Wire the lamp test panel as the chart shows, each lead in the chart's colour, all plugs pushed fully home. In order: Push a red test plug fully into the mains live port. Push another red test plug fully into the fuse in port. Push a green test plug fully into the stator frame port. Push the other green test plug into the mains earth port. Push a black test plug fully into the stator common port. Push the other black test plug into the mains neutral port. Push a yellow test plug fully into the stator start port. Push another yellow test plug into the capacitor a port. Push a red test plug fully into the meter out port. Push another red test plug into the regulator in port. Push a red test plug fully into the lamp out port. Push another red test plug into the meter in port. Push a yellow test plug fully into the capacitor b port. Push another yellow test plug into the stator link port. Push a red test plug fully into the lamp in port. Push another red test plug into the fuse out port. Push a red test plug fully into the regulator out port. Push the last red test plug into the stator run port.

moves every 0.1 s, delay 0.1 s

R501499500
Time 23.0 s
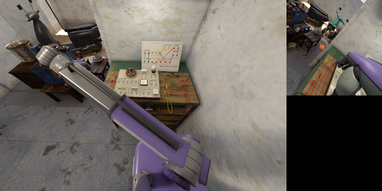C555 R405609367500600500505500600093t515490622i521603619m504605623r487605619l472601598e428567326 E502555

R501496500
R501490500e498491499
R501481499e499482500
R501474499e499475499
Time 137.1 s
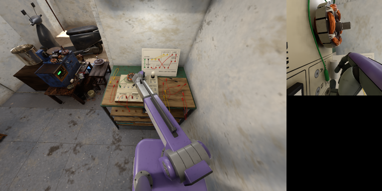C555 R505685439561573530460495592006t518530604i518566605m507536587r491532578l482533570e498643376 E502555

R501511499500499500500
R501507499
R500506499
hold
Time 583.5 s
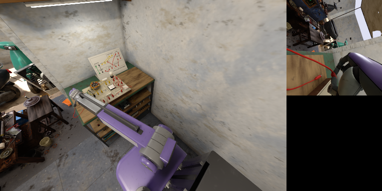C550 R347674396498584554405482524000t518537604i520558604m507532570r492528564l483531556e397630352 E458550

R507465502491527512500t501512493
R510467503491527513500i503487491
R512470504491526513500
R516472506492526513500
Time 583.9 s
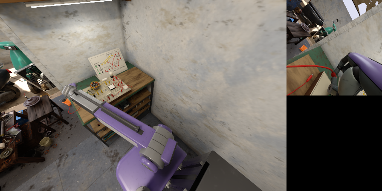C550 R349660397502591542424474559000t517537604i519558604m507532570r492529564l483531556e394618349 E458550

R518474508493526513500
R521478509494526513500
R523482509494526514500
R525486510495526514500
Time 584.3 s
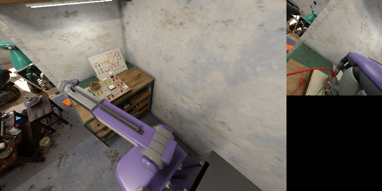C550 R355649399497595531455471585000t517537604i519558604m507532570r492529564l483531556e394609348 E458550

R527489511496526515500
R528492512497526515500
R528495511497526515500
R528497511498526514500
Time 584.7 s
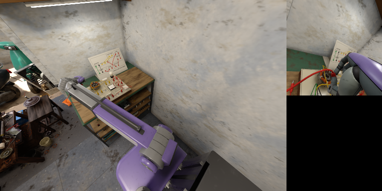C550 R366644403486595528499472596000t517537604i519558604m507532570r492529564l483531556e398606350 E458550

R528500512499526514500
R528502512499526514500
R529503512500527515500
R529504512501527515500
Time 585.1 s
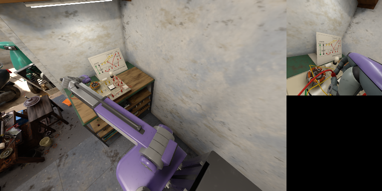C550 R375643407479592532534477591000t517537604i519558604m507532570r492529564l483531556e401606352 E458550

R529507512502526515500
R528511512502526514500
R528515512503526514500t500512493
R524521511504527514500
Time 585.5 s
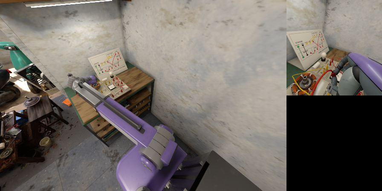C550 R386645413473586542568486572000t517537604i519558604m507532570r492529564l483531556e404609356 E458550

R520527509505526514500
R515533506505526513500
R511538504505527513500
R507541503506526512500
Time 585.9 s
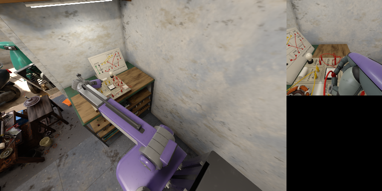C550 R394654417474578557591499542000t516537604i519558604m507532570r492529564l483531556e403619360 E458550

R505542502506523511500
R504537501505517508500
R503530501503511505500
R502519500501506502500
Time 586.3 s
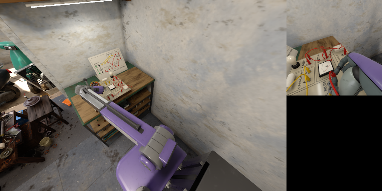C550 R397670419484569571599513510000t516537604i519558604m507532570r492529564l483531556e398634363 E458550

R502509500t500510494i502488492
Rt500506497i502492495r500500498
Rt501504497i501493496
Ri499494496
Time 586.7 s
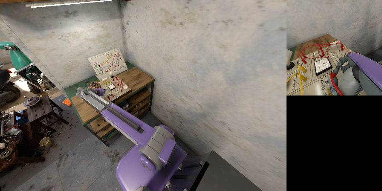C550 R398678419488567573599515503000t515538604i521557604m507532570r492529564l483531556e396639364 E458550

Rt504505497i500493496
R501499501500500501500r500500499
R502500508500500503500
R503502515500500505500
